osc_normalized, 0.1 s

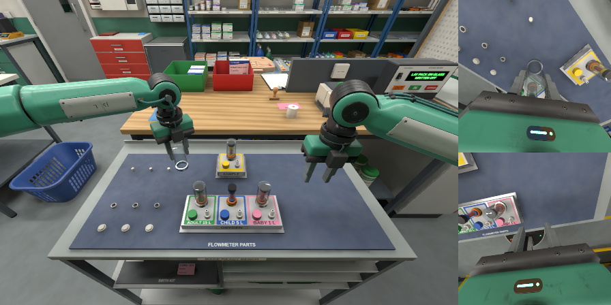R 457 -231 204, -2 1 -100, -1 -100 -1, 42. L 581 164 179, 1 1 -100, 53 -85 0, 39. Base. Head 0 41. Camera 140 0 569, 75 0 -66, 0 -100 0

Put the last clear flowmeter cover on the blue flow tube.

[0.000, 0.000, 0.000, 0.000, 0.000, 0.000, 0.24, -0.037, -0.071, 0.034, -0.006, 0.000, 0.107, 0.39, 0.000, 0.000, 0.000, 0.000, 0.000]
